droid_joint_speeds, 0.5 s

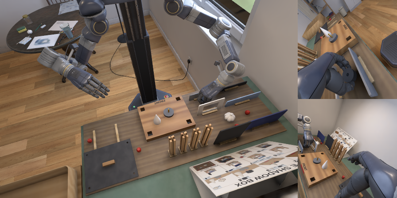R joints 77 47 -42 110 91 -94 -17, 410 -274 1157, 13 39 -91, 78 53 34, 96, tips 15 -12 123, 21 106 124, 4 106 125, -13 107 122, -28 104 102. L joints 59 60 -87 70 97 -76 -84, 474 252 896, 0 1 -100, -2 100 1, 33, tips 15 -23 124, 24 -71 125, 6 -71 125, -10 -40 61, -21 -40 55. Torso joints 667. Base. Camera 953 -127 1708, -59 7 -80, 27 95 -12

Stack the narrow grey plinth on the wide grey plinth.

[0.00, 0.00, 0.00, 0.00, 0.00, 0.00, 0.00, 0.00, 0.000, 0.000, 0.000, 0.000, 0.000, 0.000, 0.000, 0.000, 0.000, 0.000, 0.000, 0.000, 0.000, 0.000, 0.000, 0.08, 0.19, 0.05, 0.65, -0.18, 0.27, 1.18, 0.81, 0.000, 0.000, 0.000, 0.000, 0.000, 0.000, 0.000, 0.000, 0.000, 0.000, -0.001, -0.005, -0.001, -0.001, -0.004, 0.000, 0.000, 0.000, 0.000]
